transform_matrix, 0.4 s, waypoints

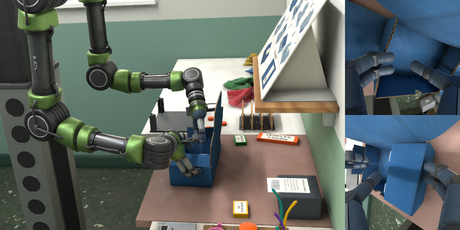R 425 -86 93, 38 60 -71, 23 -80 -55, 74, tips 0 -46 145, 12 44 146, -12 45 147. L 440 79 65, 10 -32 -94, 20 -92 34, 24, tips 0 21 130, 12 -20 130, -12 -20 131. Base. Camera 599 -1331 776, -17 91 -39, 99 15 -7
right matrix: 0.898 0.229 0.376 0.425 -0.045 -0.801 0.597 -0.086 0.438 -0.553 -0.709 0.093; gripper: 0.074; thumb: 0.000 -0.046 0.145; index: 0.012 0.044 0.146; middle: -0.012 0.045 0.147
left matrix: 0.974 0.201 0.104 0.440 0.224 -0.919 -0.324 0.079 0.031 0.339 -0.940 0.065; gripper: 0.024; thumb: 0.000 0.021 0.130; index: 0.012 -0.020 0.130; middle: -0.012 -0.020 0.131
base: 0.000 0.000 0.000

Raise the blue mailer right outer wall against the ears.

right matrix: 0.897 0.227 0.379 0.426 -0.047 -0.803 0.594 -0.085 0.439 -0.551 -0.710 0.093; gripper: 0.070; thumb: 0.000 -0.042 0.140; index: 0.012 0.042 0.146; middle: -0.012 0.041 0.142
left matrix: 0.974 0.203 0.097 0.438 0.224 -0.915 -0.335 0.079 0.020 0.348 -0.937 0.059; gripper: 0.028; index: 0.012 -0.025 0.134; middle: -0.012 -0.023 0.132
